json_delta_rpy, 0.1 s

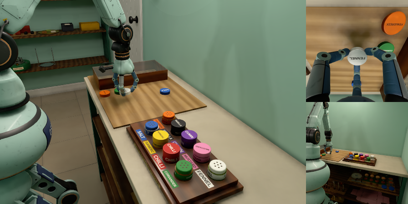R 394 124 57, 1 0 -100, 50 87 1, 43, tips 0 -28 145, 26 15 145, -26 15 145. Base. Camera 136 -768 494, 36 81 -47, 91 -40 0

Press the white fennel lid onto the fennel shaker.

{"arm": {"position": {"x": 2.5, "y": -20.4, "z": 10.0}, "grip": 0.20}}
